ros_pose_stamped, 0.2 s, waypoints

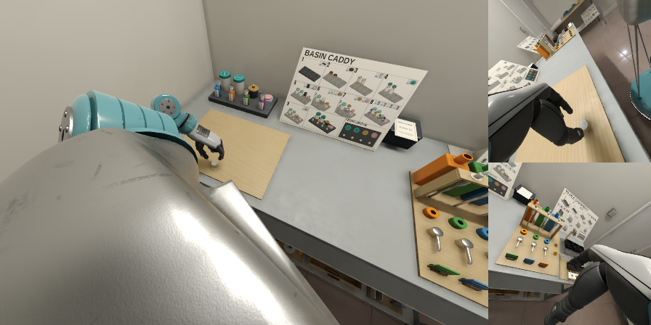R 461 -391 261, 0 -1 -100, 100 0 0, 96, tips 15 -12 123, 21 106 124, 4 106 125. L 211 414 62, 0 0 -100, -76 65 0, 21, tips 15 -22 124, 15 -72 125, 6 -43 74. Base. Camera 106 59 538, 32 47 -82, 83 -56 0
right_pose: {position: {x: 0.4606, y: -0.3914, z: 0.2613}, orientation: {x: 0.707, y: 0.708, z: -0.001, w: 0.003}}
right_gripper: {position: 0.0960}
right_thumb: {thumb_x: 0.0150, thumb_y: -0.0120, thumb_z: 0.1231}
right_index: {index_x: 0.0212, index_y: 0.1056, index_z: 0.1243}
right_middle: {middle_x: 0.0040, middle_y: 0.1063, middle_z: 0.1253}
left_pose: {position: {x: 0.2115, y: 0.4141, z: 0.0616}, orientation: {x: -0.421, y: 0.907, z: 0.000, w: 0.003}}
left_gripper: {position: 0.0205}
left_thumb: {thumb_x: 0.0148, thumb_y: -0.0220, thumb_z: 0.1243}
left_index: {index_x: 0.0148, index_y: -0.0719, index_z: 0.1254}
left_middle: {middle_x: 0.0064, middle_y: -0.0432, middle_z: 0.0744}
base: {forward: 0.0000, left: 0.0000, turn_left: 0.000}

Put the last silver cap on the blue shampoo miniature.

left_pose: {position: {x: 0.2111, y: 0.4126, z: 0.0537}, orientation: {x: -0.422, y: 0.907, z: 0.000, w: 0.001}}
left_gripper: {position: 0.0202}
left_thumb: {thumb_x: 0.0150, thumb_y: -0.0220, thumb_z: 0.1243}
left_index: {index_x: 0.0146, index_y: -0.0721, index_z: 0.1254}
left_middle: {middle_x: 0.0064, middle_y: -0.0434, middle_z: 0.0738}
base: {forward: -0.0001, left: 0.0002, turn_left: 0.000}
